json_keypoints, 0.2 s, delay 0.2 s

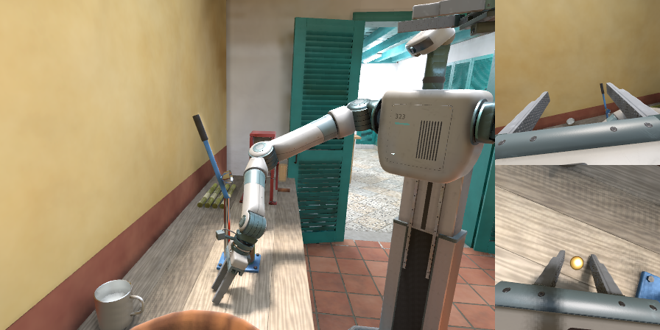R 730 -295 16, 39 -22 -90, -50 -87 0, 56. L 454 84 811, 60 -80 -8, -80 -60 1, 128. Camera 1174 420 640, -60 -76 -23, -79 62 2
{"right": {"points": [683.7, -268.5, 123.5, 748.9, -262.3, 16.1, 711.1, -328.0, 16.1]}, "left": {"points": [382.1, 179.7, 820.7, 394.2, 39.5, 811.7, 512.8, 128.0, 810.3]}}

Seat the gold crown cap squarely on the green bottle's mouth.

{"right": {"points": [682.9, -268.1, 122.4, 741.4, -273.6, 14.9, 717.0, -315.9, 14.9]}, "left": {"points": [381.6, 179.8, 820.8, 393.8, 39.7, 811.8, 512.4, 128.1, 810.5]}}
